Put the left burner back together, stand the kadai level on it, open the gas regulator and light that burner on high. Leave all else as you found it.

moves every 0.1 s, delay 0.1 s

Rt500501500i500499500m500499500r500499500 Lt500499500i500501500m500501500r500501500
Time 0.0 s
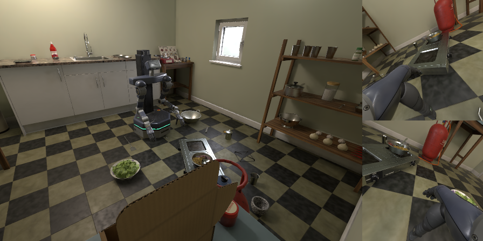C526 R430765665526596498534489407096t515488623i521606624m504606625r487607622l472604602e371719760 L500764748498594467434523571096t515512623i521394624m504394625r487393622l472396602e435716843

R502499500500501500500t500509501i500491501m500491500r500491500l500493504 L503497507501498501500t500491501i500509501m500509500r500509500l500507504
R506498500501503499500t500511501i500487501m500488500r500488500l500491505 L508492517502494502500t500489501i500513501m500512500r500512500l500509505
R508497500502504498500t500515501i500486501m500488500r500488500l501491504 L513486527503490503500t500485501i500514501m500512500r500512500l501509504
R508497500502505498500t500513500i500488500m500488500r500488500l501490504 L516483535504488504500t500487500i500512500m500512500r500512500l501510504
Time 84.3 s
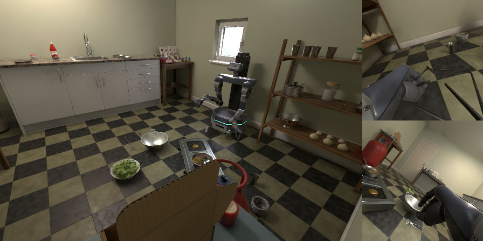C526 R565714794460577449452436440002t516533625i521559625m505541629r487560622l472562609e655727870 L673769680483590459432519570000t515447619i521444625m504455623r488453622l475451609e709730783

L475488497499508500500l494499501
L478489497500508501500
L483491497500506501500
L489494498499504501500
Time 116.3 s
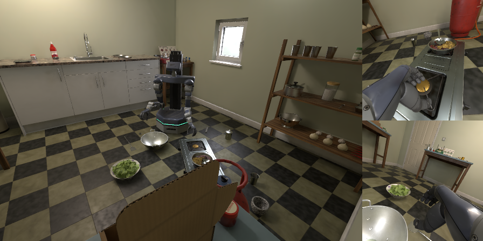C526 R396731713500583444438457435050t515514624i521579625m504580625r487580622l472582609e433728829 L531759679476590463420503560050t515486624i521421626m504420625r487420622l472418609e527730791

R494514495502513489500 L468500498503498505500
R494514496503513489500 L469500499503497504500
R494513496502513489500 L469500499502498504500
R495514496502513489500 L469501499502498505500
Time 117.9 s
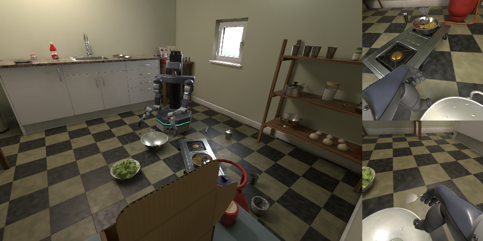C526 R386757705517585451402521503050t515514624i521579625m504580625r487580622l472582609e422729804 L475760677457585470415473545050t515486624i521421626m504420625r487420622l472418609e512723773

R496510496502510491500 L480500499502498503500
R497508497502507494500 L483500499501499503500
R498504499501504497500 L491499500
hold
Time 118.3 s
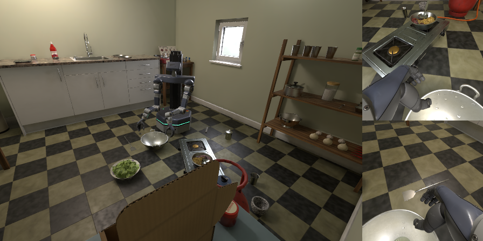C526 R385761704520585450406531515050t515514624i521579625m504580625r487580622l472582609e421728799 L468761677455584471415470543050t515486624i521421626m504420625r487420622l472418609e508721770

R500499500 L500499500
hold
hold
hold
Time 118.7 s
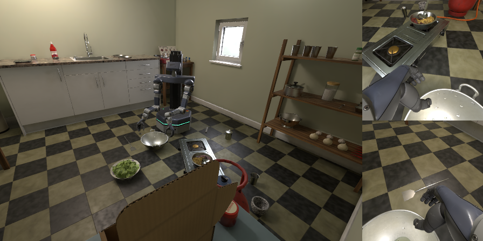C526 R385761704520585450406531515050t515514624i521579625m504580625r487580622l472582609e421728799 L468761676455584471415470543050t515486624i521421626m504420625r487420622l472418609e508721770

hold
hold
hold
hold
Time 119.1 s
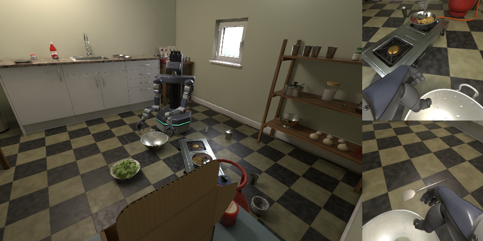C526 R385761704520585450406531515050t515514624i521579625m504580625r487580622l472582609e421728799 L468761676455584471415470543050t515486624i521421626m504420625r487420622l472418609e508721770

hold
hold
hold
hold
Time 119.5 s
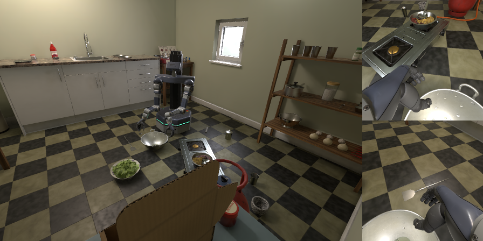C526 R385761704520585450406531515050t515514624i521579625m504580625r487580622l472582609e421728799 L468761676455584471415470543050t515486624i521421626m504420625r487420622l472418609e508721770

R501512501 L500513501
R502526501 L499526502501500500500
R504533501 L497533503
R506534500 L495534503
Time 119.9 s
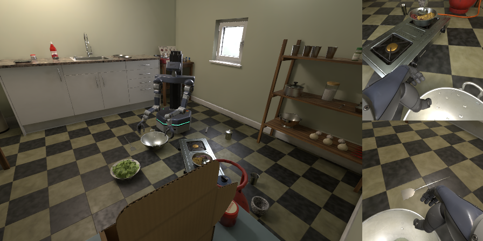C526 R386770704520585451406531515050t515514624i521579625m504580625r487580622l472582609e421729801 L468770677455585472415469543050t515486624i521421626m504420625r487420622l472418609e509722770

R507530499 L494531504
R506523499 L494524503
R505517499 L495518502
R505514499 L496514501
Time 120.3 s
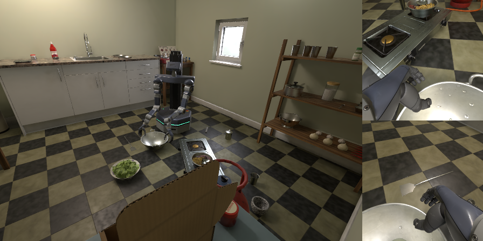C526 R388782703520585450406531515050t515514624i521579625m504580625r487580622l472582609e422729802 L465782678455585472415469543050t515486624i521421626m504420625r487420622l472418609e508721770

R504512499 L496512501
R503511499 L497511502
R502506500 L498506501
R501501500
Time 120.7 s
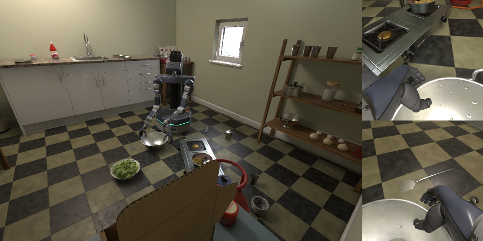C526 R390787703520585450406531515050t515514624i521579625m504580625r487580622l472582609e422729801 L464787679455585472415469543050t515486624i521421626m504420625r487420622l472418609e507720769

L500499500
hold
hold
hold
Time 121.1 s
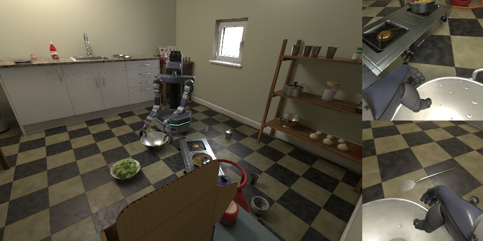C526 R390787703520585450406531515050t515514624i521579625m504580625r487580622l472582609e422729801 L464787679455585472415469543050t515486624i521421626m504420625r487420622l472418609e507720769

Rt500506500i500495500m500495500r500495500l500495500 Lt500493500i500505500m500505500r500505500l500505500
hold
Ri500495500m500495500r500495500 Li500506500m500505500r500505500l500505500
Rt500504500i500495500m500495500r500494500l500495500 Lt500496500i500506500m500505500r500505500l500505500
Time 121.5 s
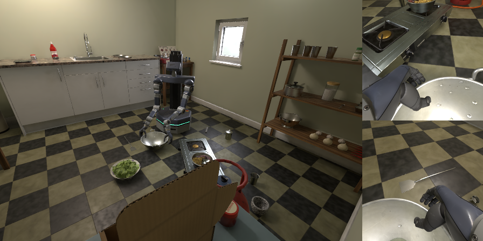C526 R390787703520585450406531515040t515519624i521574625m504575625r487575622l472577609e422729801 L464787679455585472415469543039t515479624i521426626m504425625r488425622l472423609e507720769

Rt500504500i500495500m500495500r500494500l500495500 Lt500496500i500506500m500505500r500505500l500505500
Rt500504500i500495500m500495500r500494500l500495500 Li500506500m500505500r500505500l500505500
Rt500504500i500495500m500495500r500494500l501495500 Lt500496500i500506500m500505500r500505500l500505500
Rt500504500i500495500m500495500r500494500l501495500 Lt500496500i500506500m500505500r500505500l500505500
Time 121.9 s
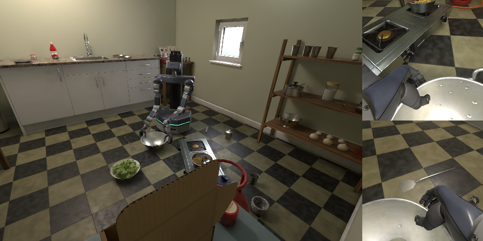C526 R390787703520585450406531515030t515523624i521568625m504569625r487568622l472571609e422729801 L464787679455585472415469543029t515476624i521433626m504431625r488431622l473429609e507720769

Rt500504500i500495500m500495500r500494500l500495500 Lt500496500i500506500m500505500r500505500l500505500
Rt500505500i500495500m500495500r500494500l500495500 Lt500495500i500506500m500505500r500505500l500505500
Rt500505500i500495500m500495500r500494500l500495500 Lt500495500i500506500m500505500r500505500l500505500
Rt500505500i500495500m500495500r500494500l500495500 Lt500495500i500507500m500505500r500505500l500505500
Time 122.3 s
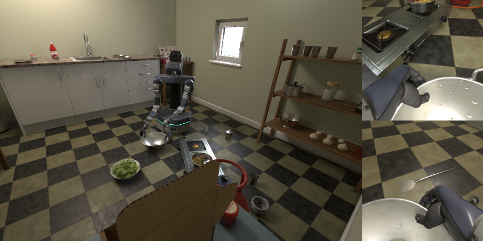C526 R390787703520585450406531515019t515529625i521562625m504563625r487560622l472565609e422729801 L464787679455585472415469543017t515470625i521440626m504437626r488437622l473435609e507720769

Rt500505500i500495500m500495500r500494500l500495500 Lt500495500i500507500m500505500r500505500l500505500
Rt499500500i500495500m500495500r500494500l500495500 Lt500495500i500507500m500505500r500505500l500505500
Ri500495500m500495500r500494500l500494500 Lt500495500i500505499m500506500r500505500l500505500
Ri500494500m500495500l500494500 Lt500499500m500506500r500505500l500505500
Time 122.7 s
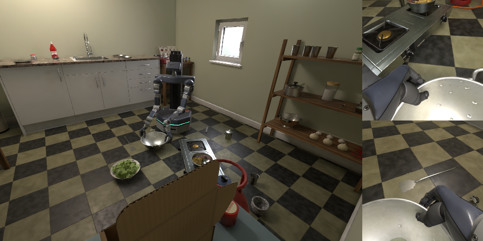C526 R390787703520585450406531515012t515530625i521556626m504557625r487553622l472558609e422729801 L463787679455585472415469543005t515466625i521448626m504444626r488443622l473441609e507720769

Ri500494500m500495500l500494500 Lm500506499r500505500l500505500
Rt500504500i500497500m500499500r500498499l500495500 Lt501485495i499508497m500503498r500508500l500508500
Rt502518495i500493496m500498498 Lt504467484i498518492m500506495
Rt504535485i499485491m501494495 Lt507453471i497526486m501509494
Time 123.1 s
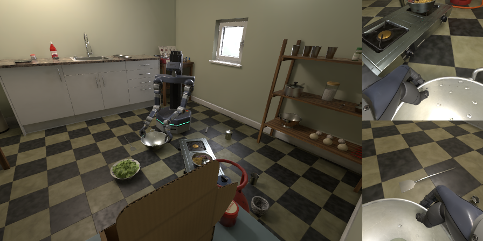C526 R390787703520585450406531515005t515531625i521550625m504553625r487550621l472552610e422729801 L463787679455585472415469543000t516463624i521449625m504450623r487451622l472449610e507720769

Rt507547471i498478486m501489493r500499500 Lt507453469i497528484m501509494
Rt507546472 Lt507455470i497529483m501508496
Ri499477487m500493497r500498500l500499500 Lt506456471i497530483
hold
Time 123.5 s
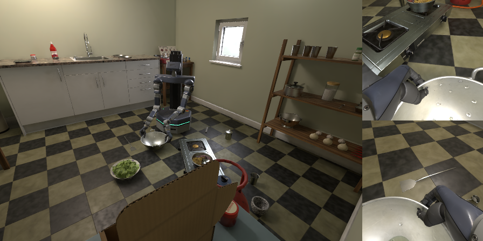C526 R391787703520584450406531515000t516537623i521549624m505548621r487549621l472551609e422729801 L463787679455584472415469543000t517461623i521449626m507451623r487453622l473451609e506720769

Ri498476486
Rm501493496
hold
hold
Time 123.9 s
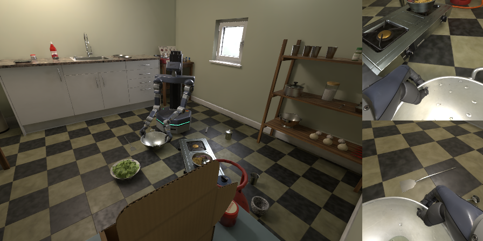C526 R390787703520584450406531515000t516537623i521549624m505547622r487548621l472550609e422729801 L463787679455584472415469543000t516461624i521449626m507451623r487453622l473451609e506720769

hold
hold
hold
hold
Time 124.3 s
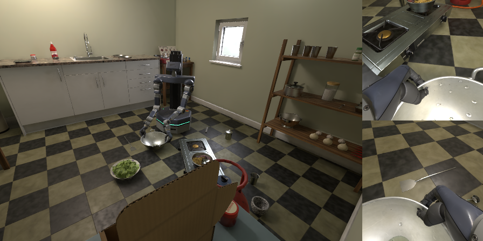C526 R390787703520584450406531515000t516537623i521549624m506547622r487548621l472550609e422729801 L463787679455584472415469543000t516461624i521449626m507451623r487453622l473451609e506720769

hold
hold
Lm498509495
hold
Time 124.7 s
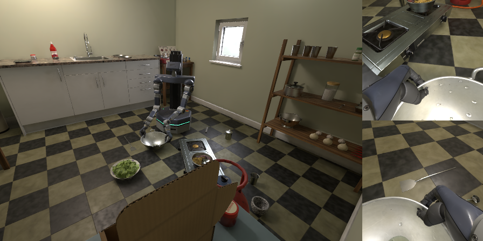C526 R390787703520584450406531515000t516537623i521549624m506547622r487548621l472550609e422729801 L463787679455584472415469543000t516461624i521449626m506451623r487453622l473451609e506720769

hold
Rt506543473m500492495 Lm502506497
hold
hold
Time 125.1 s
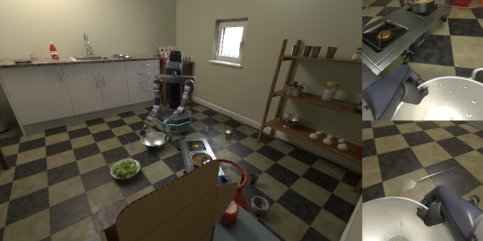C526 R390787703520584450406531515000t516537623i521549624m503547621r487548621l472550609e422729801 L463787679455584472415469543000t516461624i521449626m504451623r487453622l473451609e506720769

Lm501507495
hold
R497498501 L503498500
R497492501500500500500 L503492500
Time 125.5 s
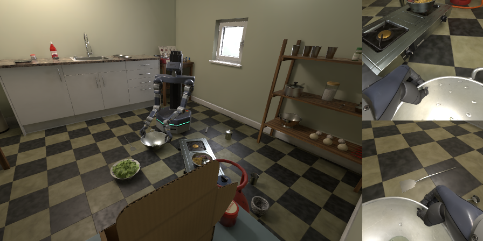C526 R390787703520584450406531515000t516537623i521549624m503547622r487548621l472550609e422729801 L463787679455584472415469543000t516461624i521449626m503452622r487453622l473451609e507720769

R497485501t505543473 L503486500
R496478500 L502479499
R496473500 L503474499t505456471i497530482m502507496
R496466499499499501500 L503467499
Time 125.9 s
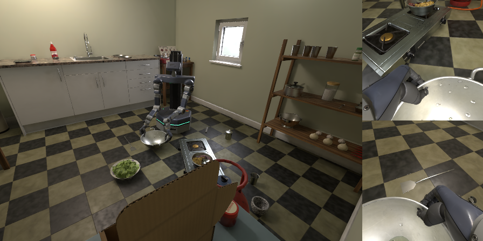C526 R390779703521585451406531515000t515537623i521549624m503547622r487548621l472550609e422729801 L463779679455585472415469543000t516461624i521449626m503451622r487453622l473451609e507721770

R498461497 L505462498500499500500
R502457492500499500500 L509457494499498500500
R508457484500498500500t505542474i498475485m502491495 L516457488499498500500
R516463475499497501500 L524464481500497500500
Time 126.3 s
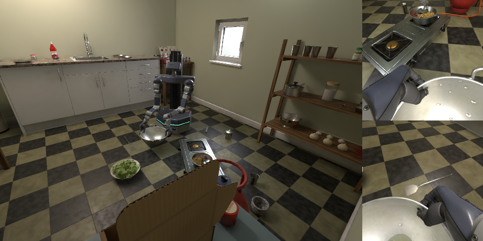C526 R393763699522584451406531512000t515537623i521549624m503547622r487548621l472550609e421728797 L466763677455585471414469541000t516462624i521449626m505451622r487453622l473451609e507721770

R522472467499497501500 L530473475500496500500
R525479463500496500500e494488465 L534479472499496500500
R527483462500496500500e496485464 L536483471499496500500
R527484461499496501500e500483464 L536485471499496500500
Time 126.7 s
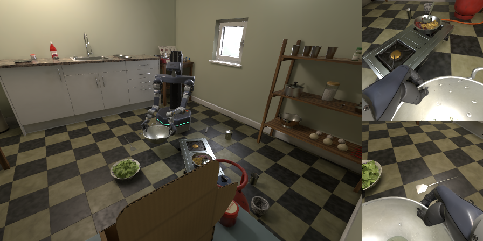C526 R405755683524585453405531507000t515537623i521549624m507547622r487548621l472550609e419723782 L479755666457585468412469536000t516462624i521449626m505451622r487453622l473451609e508718763

R528484461499496501500 L536485471499496500500
R527485462499496500500 L535485471499496500500
R525485464499497500500 L533486473499496500500
R521487470499497500500 L529487478499497500500
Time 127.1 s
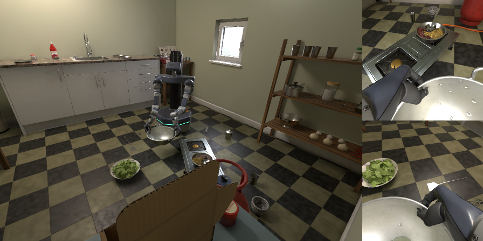C526 R417750667527585454405531502000t515537623i521549624m507547622r487548621l472550609e422714767 L492750653459585466410469531000t516461624i521449626m505451622r487453622l473451609e509713754

R515489479 L522489483499498500500
R506492489 L513492491
Lt504456472m500508495
hold
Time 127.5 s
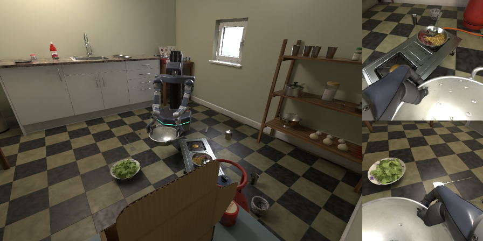C526 R422748661528584454405531500000t515536623i521548624m507547622r487548621l472550609e424709761 L497748649459584465410468529000t516462624i521449626m506451622r487453622l473451609e510711751

hold
hold
Ri498476485m498490493 Lm497509495
hold
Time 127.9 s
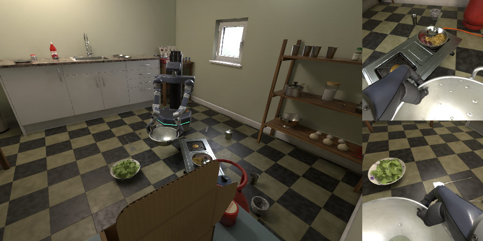C526 R422748661528584454405531500000t515536623i521548624m507547622r487548621l472550609e424710762 L498748649459584465410468529000t516462624i521450626m507451622r487453622l473451609e510711751

hold
hold
Lt505456472m501507496
hold
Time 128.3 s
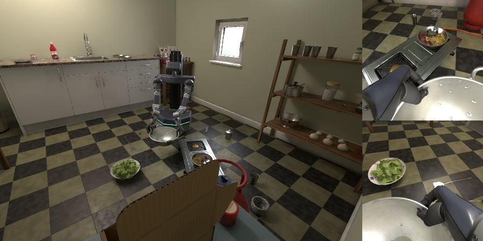C526 R422748661528584454405531500000t515536623i521548624m506547622r487548621l472550609e424710762 L498748649459584465410468529000t516462624i521449626m505452622r487453622l473451609e510711751

hold
hold
Lm498509495
hold
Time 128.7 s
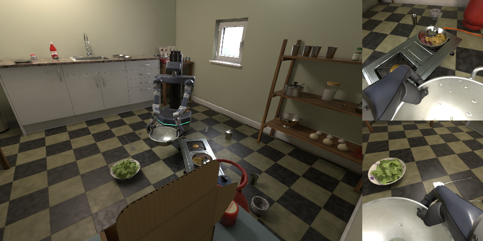C526 R422748661528584454405531500000t515536623i521548624m506547622r487548621l472550609e424710762 L498749649459584465410468529000t516462624i521450626m507451622r487453622l473451609e510711751

hold
hold
Rt505542475
Li496529483m497510494
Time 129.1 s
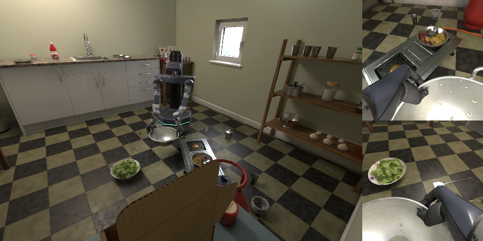C526 R422748661528584454405531500000t515536623i521548624m506547622r487548621l472550609e424710762 L498749649459584465410469529000t516462624i521450625m508451623r487453622l473451609e510711751

B500500503
B500501512
Rm499489492 B500502526
B501503540
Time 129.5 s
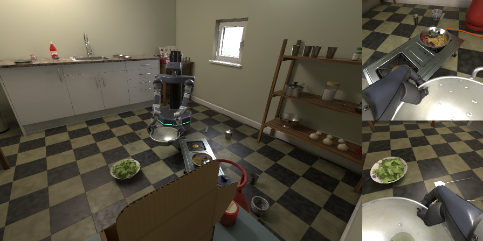C526 R429748658530584455405531496000t515536623i521548624m506547622r487548621l472550609e427710759 L505749650461584463409469525000t516462624i522450626m508451623r487453622l473451609e513711752

Lt505456472m497511493 B501504552
B501504561
B501505567
Lm499509494 B501505570
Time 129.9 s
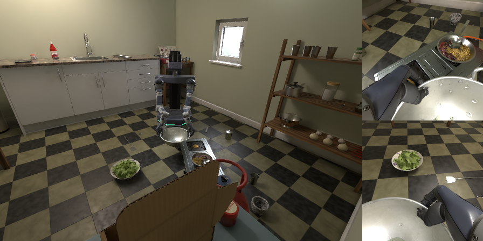C526 R462748651537584461407531479000t515536623i521548624m505547621r487548621l472550609e441710750 L538748656468584457405469509000t516462624i522450626m506452622r487453622l473451609e528711758

B500505571
Lm500507495 B500505568
Lm502504498 B501505562
B501504554
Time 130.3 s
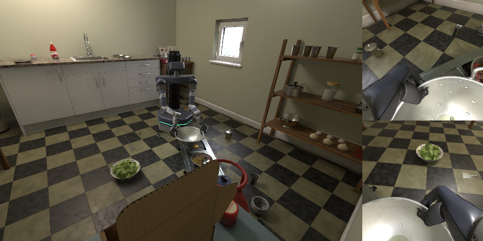C526 R500748650545584470414531460000t515536623i521548624m505547621r487548621l472550609e460710743 L574748671478584451406468489000t516462624i522449626m505452622r487453622l473451609e543711769

Lm500507497 B500503543
B500502529
B500501514
hold
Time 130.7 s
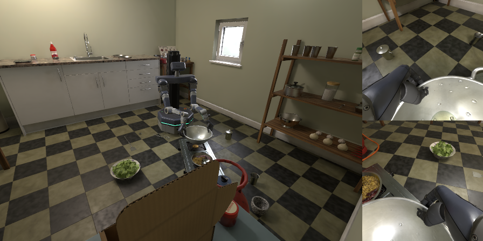C526 R518748652547584474418531452000t515536623i521548624m505547621r487548621l472550609e469710741 L589749680482584449407468480000t516462624i522449626m504452622r487453622l473451609e549711775

hold
hold
hold
R500499501 L500499501500500500500
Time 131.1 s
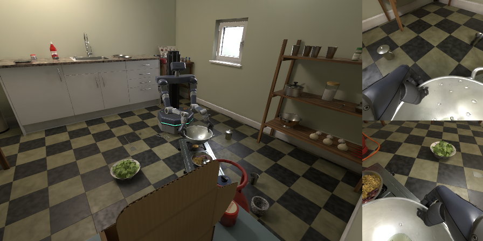C526 R518748652547584474418531452000t515536623i521548624m505547621r487548621l472550609e469710741 L589749680482584449407468480000t516462624i522449626m504452622r487453622l473451609e549711775

hold
Rt505541476 L500497500t504457473m501506496
hold
hold
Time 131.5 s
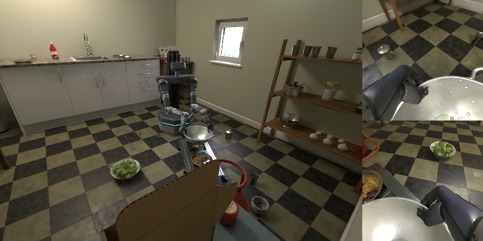C526 R518749653547584474418531452000t515537623i521549624m505547622r487548621l472550609e469710741 L589749680482585450407468479000t516461624i522449626m504451622r487453622l473451609e549711775

hold
hold
hold
R499497500
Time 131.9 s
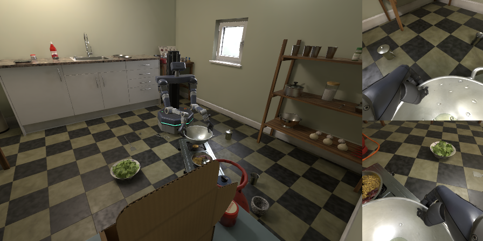C526 R518749652547584474418531452000t515537623i521549624m505547621r487548621l472550609e469710741 L589749680482585450407468479000t516461624i522449626m504451622r487453622l473451609e549711775

Li495531482
hold
hold
hold
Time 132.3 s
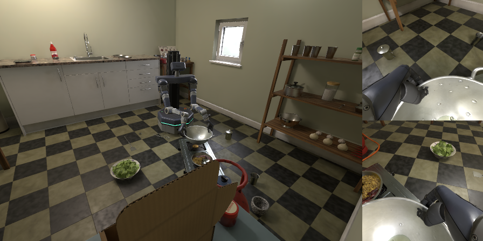C526 R518749652547584474418531452000t515537623i521549624m505547621r487548621l472550609e469710741 L589749680482585450407468479000t516461624i522449626m504451622r487453622l473451609e549711775

Lt503458474m501507496
hold
hold
hold
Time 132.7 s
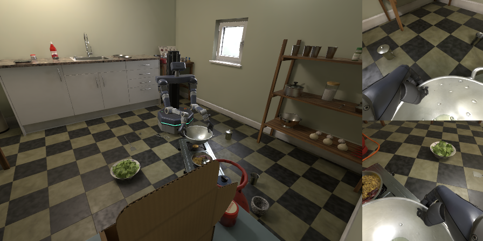C526 R518749652547584474418531452000t515537623i521549624m505547621r487548621l472550609e469710741 L589749680482585450407468479000t516461624i522449626m503451622r487453622l473451609e549711775

hold
hold
hold
R497507500 L498507500
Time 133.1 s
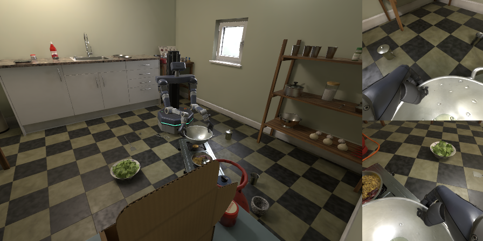C526 R518749652547584474418531452000t515537623i521549624m505547621r487548621l472550609e469710741 L589749680482585450407468479000t516461624i522449626m503451622r487453622l473451609e549711775

R494516499 L495516500
R495518499t505540477i498475484m500488491 L496518500
R498513500 L499513501
R499511501 L500510501
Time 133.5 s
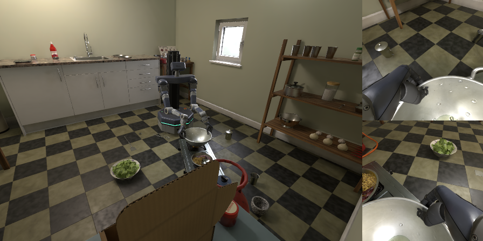C526 R516756652547584474418531452000t515537623i521548624m505547621r487548621l472550609e468711742 L587757680482585450407468479000t516461624i522449626m503451622r487453622l473451609e548712776

R499509501 L500509501t502458474i495532481
R499504500 L501505501
R499502501
L500502501
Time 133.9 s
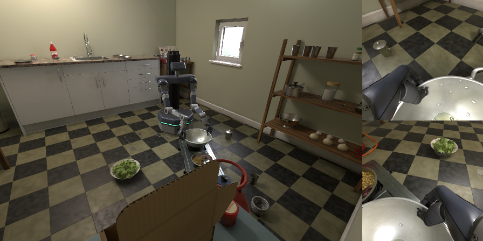C526 R516759652547584473418531452000t515536623i520548624m505547621r487548621l472550609e468711742 L587759680482584449407468480000t516462624i522449626m503452622r487453622l473451609e548712776

hold
hold
hold
R500503501t503531485i498481489m500491494 L500503501t501467483i497525487m501505498
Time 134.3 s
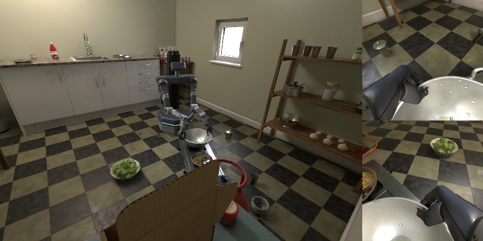C526 R516759652547584473418531452000t515536623i520548624m505547621r487548621l472550609e468711742 L587759680482584449407468480000t516462624i522449626m503452622r487453622l473451609e548712776

Rt501512496i500493497m500497498 Lt500488496i499509497m501502499
Rt500499500i500501500m500501500r500501500l500501500 Lt500501500i500499500m500499500r500499500l500499500
R500502501t500498500i500502500m500502500r500503500l500503500 Lt500502500i500498500m500498500r500497500l500497500
R500502501t500498499i499503500m500503500r500504500l500504500 Lt500502499i500495500m499496500r500496500l500496500
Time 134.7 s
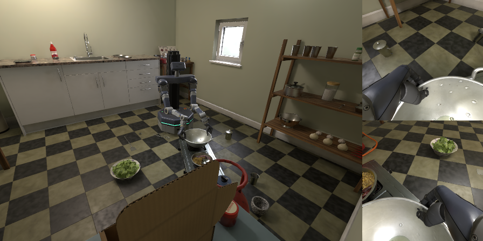C526 R516759652547584473418531452001t516533624i521550624m505548621r487548621l472551609e468711742 L587759680482584449407468480000t516465624i521448626m503451622r488452622l473450609e548712776

Rt500497499i500504500m500504500r500505500l500505500 Lt500502499m499495500r500495500l500495500
Rt499490500i500516501m500515503r500519500l500515500 Lt499510500i500485500m499486502r500487500l499484500
Rt499480500i500524501m499524503r500522501l500522500 Lt499520500i500479500m500483503r500477500l500476500
Rt499486501i500521501m499521503r500518500l500519500 Lt499519500i500480499m501479502r500481500l500479500
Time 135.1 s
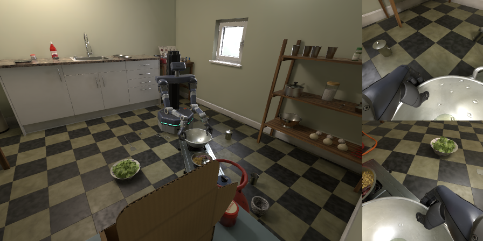C526 R516759652547584474418531452024t515524624i521564625m505562623r487565622l472566610e468711742 L587760680482584449407468480023t515474624i521435626m502438624r487439622l472434610e548712776

Rm499514502r500512500l500512500 Lt500510500m501485501l500486500
Rt500500501i500505500m500506501l501506499 Lt500501500m501491501r500492500
Rr500504500 Lr500495500
hold
